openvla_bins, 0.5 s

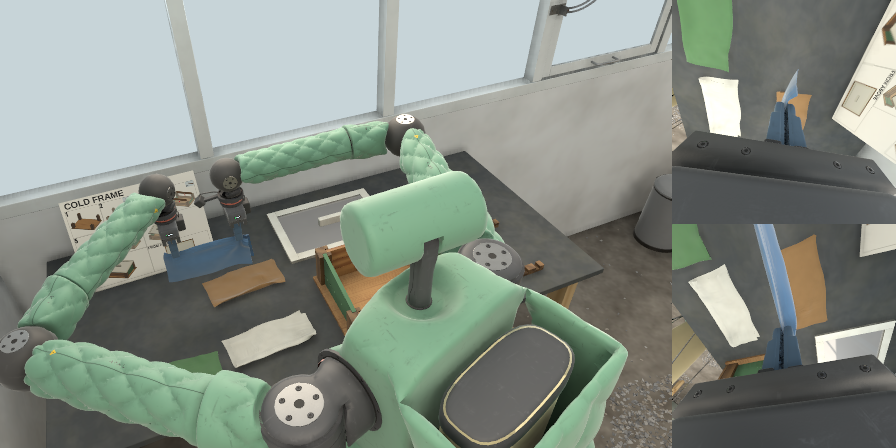R -280 31 1518, 3 77 64, -38 -58 72, 2. L -447 78 1469, 2 77 63, -38 -58 72, 3. Base. Camera 1235, -3 -77 -63

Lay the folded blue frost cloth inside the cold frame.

200 97 127 128 128 128 10 200 97 127 128 128 128 12 128 128 128
